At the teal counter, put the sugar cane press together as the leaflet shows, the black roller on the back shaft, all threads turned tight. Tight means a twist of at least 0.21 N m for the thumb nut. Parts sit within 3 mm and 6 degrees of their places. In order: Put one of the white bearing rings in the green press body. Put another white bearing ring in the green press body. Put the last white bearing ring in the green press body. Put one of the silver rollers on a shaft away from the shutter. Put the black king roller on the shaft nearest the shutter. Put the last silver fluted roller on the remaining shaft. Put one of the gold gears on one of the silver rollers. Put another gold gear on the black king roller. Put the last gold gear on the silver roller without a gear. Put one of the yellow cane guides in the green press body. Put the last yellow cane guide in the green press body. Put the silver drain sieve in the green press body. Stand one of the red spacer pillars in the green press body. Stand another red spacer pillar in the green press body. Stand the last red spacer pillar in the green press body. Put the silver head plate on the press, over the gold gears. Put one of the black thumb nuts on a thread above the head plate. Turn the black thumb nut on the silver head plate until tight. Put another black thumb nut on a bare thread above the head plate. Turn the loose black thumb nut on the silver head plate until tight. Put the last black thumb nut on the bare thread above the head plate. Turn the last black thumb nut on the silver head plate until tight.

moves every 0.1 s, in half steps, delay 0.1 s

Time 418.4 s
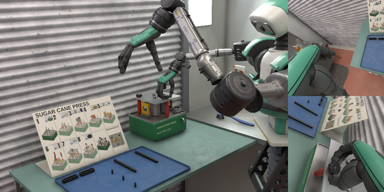C515 R525623713501600501419501441033t512522624i524571626m505570625r490540561l478540554e617566700 L495550529501600500600499493096t515512623i521394624m504394625r487393622l472396602e556559478

R498502500498380500500
R498498500500396500500i500494500m501496500
R502500498502438498500t500499500i499500500m500495500l500500501
R502500500502490498500t499502500i500499500m500499500
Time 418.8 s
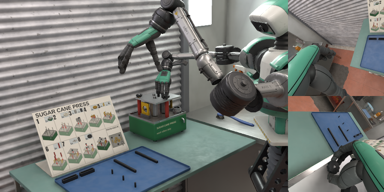C515 R525623713499600500481500402027t516525625i524568626m506566625r490540566l479539559e593568692 L494550529501600500600499493096t515512623i521394624m504394625r487393622l472396602e556559478

R504502501502550498500t500510498i500497499m500498499r500500499l500500499
R505500503502592498500t500516496i500494498m500497498r500500497l500500497
R506498501500614500500t502515496m500496498l501500497
R504498497500620502500t504515496i499493498m500494498r500500497
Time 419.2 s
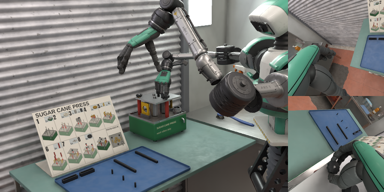C515 R525624713501600501446502416025t513527624i524567625m506565625r490540564l479539558e611567699 L495550529501600500600499493096t515512623i521394624m504394625r487393622l472396602e556559478

R503498495500614502500t505516496i498491498m499492497r500500497l501501497
R501498496500602502500
R501498496500594502500r500500497
R501498494500590502500t505516496r500500497l500500498
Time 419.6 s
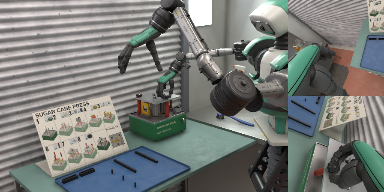C515 R525624714501600501403501476024t513527624i524567625m506564625r490540561l479540554e628562700 L495550529501600500600499493096t515512623i521394624m504394625r487393622l472396602e556559478

R501498494500588502500
R499496496501572504500t503509498i499495499m500496499r500500499l500500499
R497496494500540502500t500501500i500499500m500499500r500500501l500500501
Rt500499500i500501500m500501500
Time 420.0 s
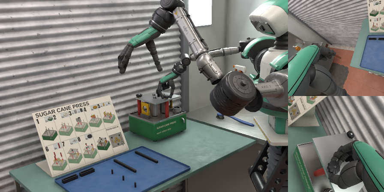C515 R526624714500600501404500529025t513527624i523568625m505565625r491540559l479540553e632561700 L495550529501600500600499493096t515512623i521394624m504394625r487393622l472396602e556559478

R497498496t500499500i500502500m500501500
Rt501499500i500503500m500502500r500500501
Rt501498500i500503500m500503500
Rt501498500
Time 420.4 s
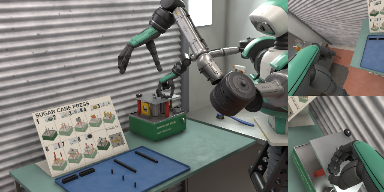C515 R525623713500600501405500531030t512524625i523570626m505567625r491540560l479540554e632561700 L495550529501600500600499493096t515512623i521394624m504394625r487393622l472396602e556559478

Rt501498500
R500500500500496500500m500502500r500500501l500500501
R502500500500470500500t501500500r500500503l500500503
R502500500500440500500t501500500m501502500r499501504
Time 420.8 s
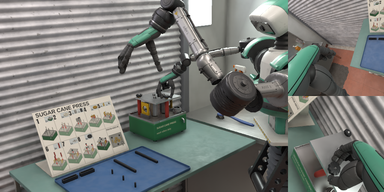C515 R525623713500600501404500528034t513522624i523571625m505570625r491540561l479540554e632561700 L495550529501600500600499493096t515512623i521394624m504394625r487393622l472396602e556559478

R500498502500420500500t501500500l500500503
R498498502500412500500t501500500r500500502
R498500500500408500500r500500502l500500502
R498500500500402500500
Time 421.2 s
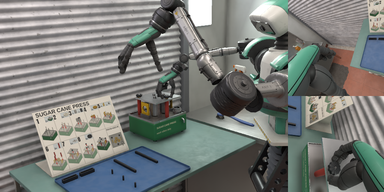C515 R525623713501600501403501474034t514522624i523571625m506571625r490540565l478540558e626563700 L495550529501600500600499493096t515512623i521394624m504394625r487393622l472396602e556559478

R498500500500390500500
R498498500498382500500t500505500i500495500m500496500l501499501
R498500500498382500500m500495500
R498500498500394498500t500505500i500495500m500495500e359512450
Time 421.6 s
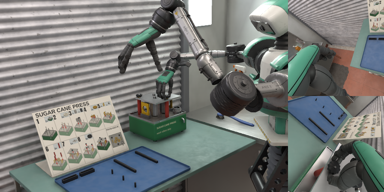C515 R525623713499600501448500414030t515524625i523569626m506569625r490540566l479539559e604569697 L495550529501600500600499493096t515512623i521394624m504394625r487393622l472396602e556559478

R500500498502434498500t500505500i500499500m500495500
R502498500504484497500t500501500m500495500
R504500501502546498500t500501499m500495500
R504498501502592498500t500507498i500496499m500499499
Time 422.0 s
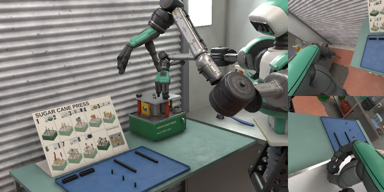C515 R525624713500600501480501402027t515525625i524568626m506564626r490540566l479539560e597569694 L494550529501600500600499493096t515512623i521394624m504394625r487393622l472396602e556559478

R506498501500618500500t501515496i499493498m500497498r500500498l500500498
R506498499500622502500t503520495i499491498m499493497r500500497
R504496497498614502500t504519495i499491498m499491496l501500497
R501496496498602502500r500500497l501501497
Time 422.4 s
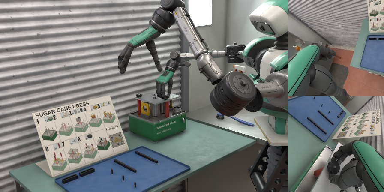C515 R525624714501600502417502445024t513527624i524567625m506565625r490540564l479539558e622565700 L495550529501600500600499493096t515512623i521394624m504394625r487393622l472396602e556559478

R501496496500594502500t505517495r500500497
R501496494500588502500l500500498
R501496494500586502500t506518495r500500497l500500498
R499496494501572504500t504511498i499494499m500495498r500500499l500500499
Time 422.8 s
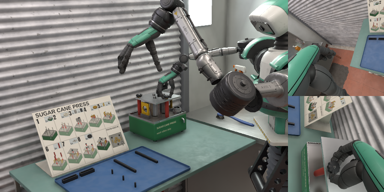C515 R525624714501600501400501498023t513527624i524567626m506565625r490540561l479540555e630561700 L494550529501600500600499493096t515512623i521394624m504394625r487393622l472396602e556559478

R499496494502542502500t501502500i500499500m500499500r500500501l500500501
R499496494502502502500t500499500i500501500m500501500
R499498494500460500500t500499500i500502500m500501500
R499498496500430500500t501498500i500502500m500502500
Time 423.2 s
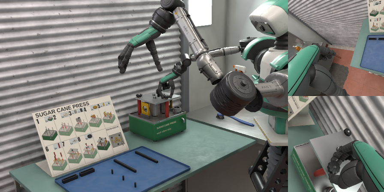C515 R525624713500600501403500525027t512525624i524568626m506566626r490540561l479539555e632560700 L495550529501600500600499493096t515512623i521394624m504394625r487393622l472396602e556559478

R498498500500416500500t501498500i500503500
R498498502500410500500t500496499i500503499m500503499
R498498500500406500500
R498500500500398500500t500498500i500501500r500500501l501500501
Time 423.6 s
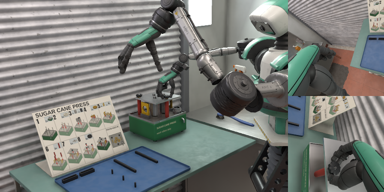C515 R525623713501600501405501468033t513522624i524571625m506569625r490540561l479539556e625564700 L495550529501600500600499493096t515512623i521394624m504394625r487393622l472396602e556559478

R498500500500386500500t502501500i499500500m501500500r500500505l500500504e394530488
R498500500500380500500t502505500i500496500m501496500
R496498501500382500500t502505500i500495500
R500502498500408498500m500496500
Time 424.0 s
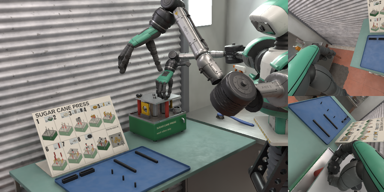C515 R525623713499600501455500410030t514524624i524570625m507568625r490540566l479539559e601569696 L495550529501600500600499493096t515512623i521394624m504394625r487393622l472396602e556559478

R502500498501452496500t501503500i499500500m500496500
R504500499503510495500t500499500i500501500m500496500
R504500501502568498500m500496500
R507498503500604500500t500503500i500497500m499500500
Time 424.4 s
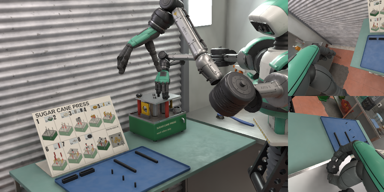C515 R524624713500600501474501403028t515524624i524569625m507564625r490540566l478539559e600570695 L494550529501600500600499493096t515512623i521394624m504394625r487393622l472396602e556559478

R506498501500622500500t502511498i499494499m499498499r500500498l501500498
R504498499500620502500t502518496i499491498m499494497r500500497
R502498498500610502500m500491497l501500497
R502498498500598502500t503516496i499491498m500490497r500500497
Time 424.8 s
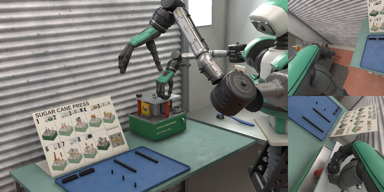C515 R525624713501600501413502451024t514527624i524567625m506565625r490540564l479539558e624564700 L495550529501600500600499493096t515512623i521394624m504394625r487393622l472396602e556559478

R501498496500592502500r500500497l500500498
R501498496501588504500m500491496r500500497l500500498
R501496496501584504500t503515496i499492498e520494500
R499496496500560502500t502507498i499497499m500496498r500501500
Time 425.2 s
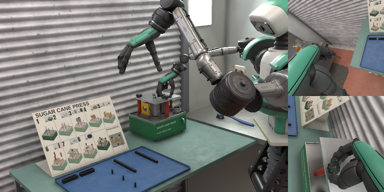C515 R525624713501600501401501512024t514527624i524566625m506564625r490540561l479540555e632560700 L494550529501600500600499493096t515512623i521394624m504394625r487393622l472396602e556559478

Rt500499500i500501500m500500501r500500502l500500501
R499496496500484500500m500501500
R499498496500446500500t501499500i500502500m500502500
R500498498500422500500t501498500i500502500m500502499
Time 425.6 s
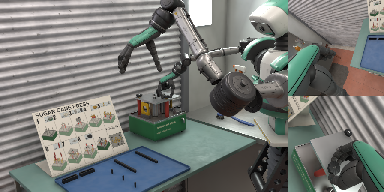C515 R525623713501600500402501521028t513525624i524568626m506567626r491540562l479540556e631561700 L495550529501600500600499493096t515512623i521394624m504394625r487393622l472396602e556559478

R500498500500412502500t500497500i500504500m500503500
R500500500500408502500t500497500i500503500
R498500502500404500500m500503500l500500501
R498500500500394500500t501500500r500500502l500500502e410526496
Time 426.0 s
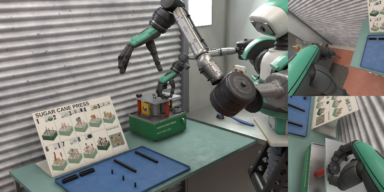C515 R525624713500600501408501461034t514522624i524571626m506570626r491540563l479540556e623565700 L495550529501600500600499493096t515512623i521394624m504394625r487393622l472396602e556559478

R498500500500384500500t501504500i500496500m500495499r500500504l500500504
R496498501500380500500t501505500i500494500
R498502500500388498500t501505500m500495500
R500500498502426498500t500504500i500499500m500501500
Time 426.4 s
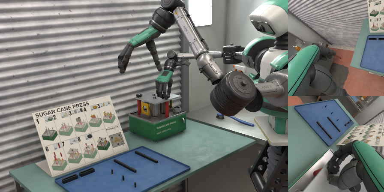C515 R525623713499600500463500407027t515525624i524568626m506566625r491540566l478539560e598570694 L495550529501600500600499493096t515512623i521394624m504394625r487393622l472396602e556559478

R504500497502472498500t500502500i499497499m500499500r500500499
R506500501502534498500t500509498i499494499m500496499r500500498l500500498
R506500501502584498500t501516496i499491498m500493498r500500497l501500497e607486544
R506498501500614498500t501517495m500493497r500500497
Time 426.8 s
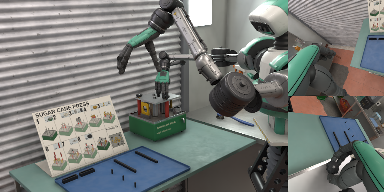C515 R525624713500600501468501405025t514526624i524567626m506565625r491540565l478540559e603569696 L494550529501600500600499493096t515512623i521394624m504394625r487393622l472396602e556559478

R506498499500624500500t503517495i499489497m500492497r500500497l501501497
R504498497500616502500t505517495r500500497
R503498495500604502500t506516496r500500497l500500498
R503498495498596502500r500500497l500500498
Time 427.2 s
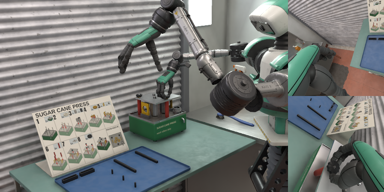C515 R525624714501600502410502457023t512527624i525566626m506564625r491540561l479540556e625563700 L495550529501600500600499493096t515512623i521394624m504394625r487393622l472396602e556559478

R503498493500590502500
R501498494500586502500t507517495r499500497l500501498
R501496494500576502500t505512497i498493498m500494498r500500499l500500499
R501496494500548502500t502503500i499498500m500498500r500500501l500500501
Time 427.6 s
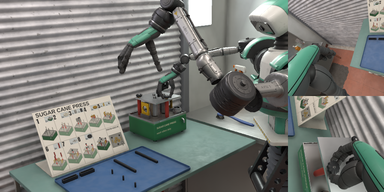C515 R525624714501600501401501517023t512527624i525566626m506564625r490540558l479541553e632560700 L495550529501600500600499493096t515512623i521394624m504394625r487393622l472396602e556559478

Rt500499500i500501500m500501500
Rt500498500m500501500
Ri500502499m500501499
R499498496t501498500i500502500m500502500
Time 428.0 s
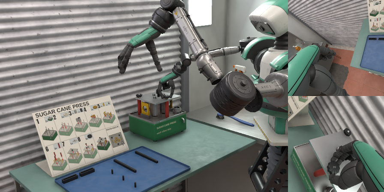C515 R525623713500600501405500531027t511525624i525568626m506567626r491540560l479540554e632560700 L495550529501600500600499493096t515512623i521394624m504394625r487393622l472396602e556559478

Rt500497500i500504500m500503499
Rt500497500
R500500500500480500500t500498500
R500500500500448500500t502500500m500501500r500500502l500499502
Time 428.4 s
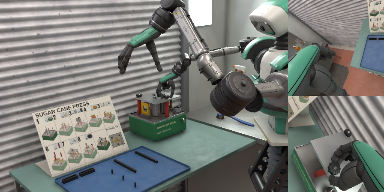C515 R525623713500600501405500530033t511522624i525571626m506570625r491540560l479540554e632560700 L495550529501600500600499493096t515512623i521394624m504394625r487393622l472396602e556559478

R500500502500424500500t503500500m500501501l501498503
R498500502500414500500i499500500l500499504
R498500502500410500500r500500502
R498498500500404500500l500500502
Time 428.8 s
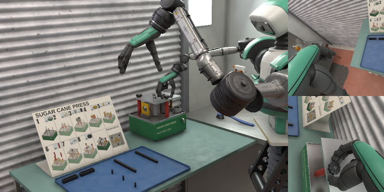C515 R525624713501600501402501479034t514522624i524572626m506571625r491540562l479539558e627563700 L495550529501600500600499493096t515512623i521394624m504394625r487393622l472396602e556559478

R498498500500394500500r500500502
R498500500498384500500t501502501i500497500m500497500r499501503e385530484
R498502500500380500500t501504501i500495500m500495500
R496498501500386500500t501504500i500494500m500495500
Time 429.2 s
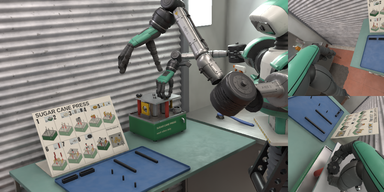C515 R525624713500600501443500418032t515523624i524570626m506570626r490540565l479539559e606569697 L495550529501600500600499493096t515512623i521394624m504394625r487393622l472396602e556559478

R500500498502420498500t500506500i500494500m500494500
R502500498501468496500t500506500i500499500m500499500
R504500501502530498500t500506499i500497499m500498499
R506500501502580498500t500512497i499494498m500496498r500500498l500501498
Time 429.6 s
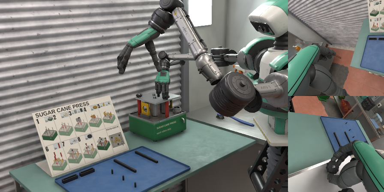C515 R524624713500600501482501402026t515525625i524568626m506565626r490541566l479539559e596570693 L494550529501600500600499493096t515512623i521394624m504394625r487393622l472396602e556559478

R506500501500612500500t502518494i499491497m500493497r500500497l501500497
R506498499500622500500l501501497
R503498495498616502500t505518495i498489497m499492497r500500497l501501498
R503498493500606502500t506517495m499491497r500500497l501501498
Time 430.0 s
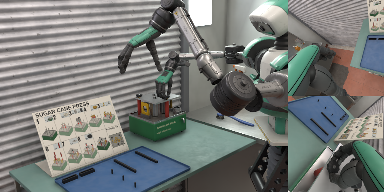C515 R525624714501600501420502440023t512528624i524567625m507564625r490540563l479540556e621565700 L495550529501600500600499493096t515512623i521394624m504394625r487393622l472396602e556559478

R503496493500596502500l500500498
R501498494500590502500r500500497l500500498
R501498494501586504500
R501496494501580504500t505514497i499492498m500495498l500500499
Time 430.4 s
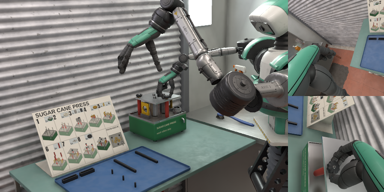C515 R525624714501600501400501501023t513527624i523566625m506563625r490540560l479540554e631561700 L494550529501600500600499493096t515512623i521394624m504394625r487393622l472396602e556559478

R499496494500552502500t501505499i500497499m500498499r500500501
R499496492500516502500t499500500i500501500m500501500l500500501
R499498492500470500500t500499500i500502500m500501500
R499498494500436500500t501499500i500502500m500502500
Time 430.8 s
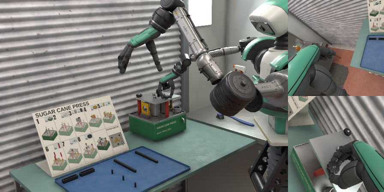C515 R526624713500600501404500528025t511526624i524568625m505565625r490540560l478540554e632560700 L495550529501600500600499493096t515512623i521394624m504394625r487393622l472396602e556559478

R497498496500418500500t501498500i500502500m500502500
R498498498500412500500t501496500i500504500m500503500
R498498498500408500500i500502500m500503500
R498500500500400500500
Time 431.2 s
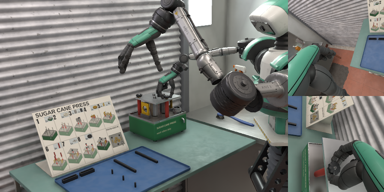C515 R525623713501600501404501473032t512523624i524571625m505568625r490540560l478540554e626563700 L495550529501600500600499493096t515512623i521394624m504394625r487393622l472396602e556559478

R498500502500388500500t501500500m501502500r500500502l500500502e401532491
R498500502500382500500t503506500i500495500m501495500r500500506l501499505
R498498500500382500500m501495500
R500502498500398498500i500495500m500495500
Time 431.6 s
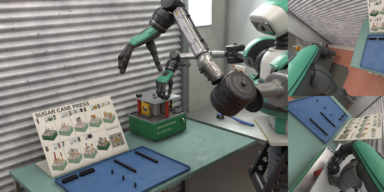C515 R525623713499600501450500413029t514524624i524569626m506568625r490540564l479539558e603570696 L495550529501600500600499493096t515512623i521394624m504394625r487393622l472396602e556559478

R502500498499438496500t500501500i500498500m500499500
R502500500501490496500t499507498i499495499m500498499r500500499l500500499
R504500501504550497500t499515496i499493498m500495497r500500497l500500497e570492530
R504500501502596500500t499513497i499494498m500495498
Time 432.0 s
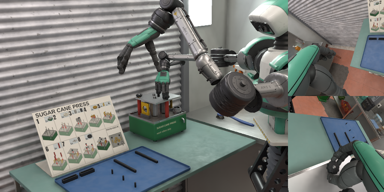C515 R524624713500600501479500402026t515525624i524567626m506565625r490540566l479539559e598570694 L494550529501600500600499493096t515512623i521394624m504394625r487393622l472396602e556559478

R506500499500618500500t500513497r500500497
R504498499500622500500t504514496i499494498m500495498r500500497l501501498
R502498498500612502500t505516496i499493498m500493498l501501498
R501498496500602502500r500500497l501501498
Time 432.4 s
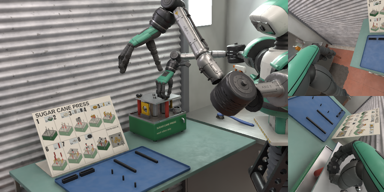C515 R525624714501600501416502446024t512527624i524567625m506565625r490540562l479540556e622565700 L495550529501600500600499493096t515512623i521394624m504394625r487393622l472396602e556559478

R501498496500594502500t505516496r500500497l500500498
R501498496500588502500m499493497l500500498
R501498494501584504500r500501497l500500498
R499498494500568502500t503509498i499496499m500496498r500500499l500500499
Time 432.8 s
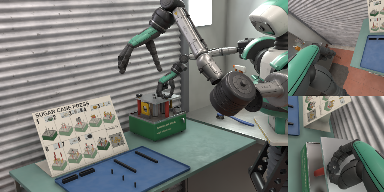C515 R525624714501600501400501507024t512527624i524567625m506565625r490540559l479540553e631560700 L495550529501600500600499493096t515512623i521394624m504394625r487393622l472396602e556559478

R499496494500538502500t500501500i500499500m501500500r500500501l500500501
R497498494500498502500t500499500i500501500m501501500
R497498496500458500500t501498500i500502500m500501500
R500498498502430500500t502498500i500502500m500502500
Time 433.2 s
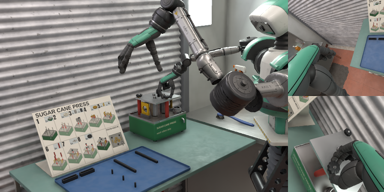C515 R525624713500600500403500524027t511525624i524568625m507567625r490540559l478540554e631560700 L495550529501600500600499493096t515512623i521394624m504394625r487393622l472396602e556559478

R500498500500418500500t501498500i500503500m500502500
R500500500500412500500t500498500i500501500m500502500
R498500500500408500500
R498500502500398500500t501499500m500502500r500500502l501500501
